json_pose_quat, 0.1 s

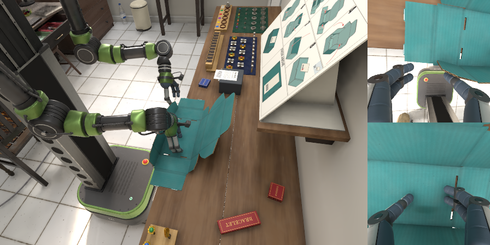R 504 -40 821, 20 0 -98, 16 -99 3, 60, tips 0 -39 146, 12 38 147, -12 38 147. L 418 196 841, 20 -12 -97, -3 -99 12, 59, tips 0 39 146, 12 -37 146, -12 -38 146. Base. Camera 719 -549 1581, -22 62 -76, 97 23 -9
{"right": {"position": [0.504, -0.040, 0.821], "rotation": [0.006, 0.991, 0.081, 0.103], "gripper": 0.060, "thumb": [0.000, -0.039, 0.146], "index": [0.012, 0.038, 0.147], "middle": [-0.012, 0.038, 0.147]}, "left": {"position": [0.418, 0.196, 0.841], "rotation": [0.059, 0.993, -0.011, 0.103], "gripper": 0.059, "thumb": [0.000, 0.039, 0.146], "index": [0.012, -0.037, 0.146], "middle": [-0.012, -0.038, 0.146]}, "base": [0.000, 0.000, 0.000]}

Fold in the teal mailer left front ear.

{"right": {"position": [0.504, -0.042, 0.813], "rotation": [0.015, 0.991, 0.080, 0.103], "gripper": 0.059, "thumb": [0.000, -0.037, 0.146], "middle": [-0.012, 0.041, 0.147]}, "left": {"position": [0.454, 0.172, 0.844], "rotation": [0.078, 0.991, -0.014, 0.106], "gripper": 0.060, "index": [0.012, -0.038, 0.146]}}
